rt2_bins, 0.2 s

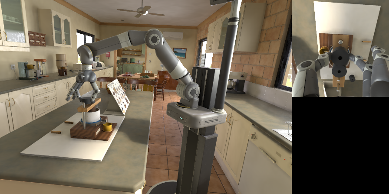R 653 -229 1152, 5 7 -100, 85 -52 1, 46, tips 0 -36 175, 30 101 174, 0 33 178, -30 95 176. Base. Camera 793 796 1426, -46 -85 -24, -89 46 5

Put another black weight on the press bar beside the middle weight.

0 128 128 124 128 128 128 203 128 128 128 128 128 128 128 128 128 128 128 128 128 128 128
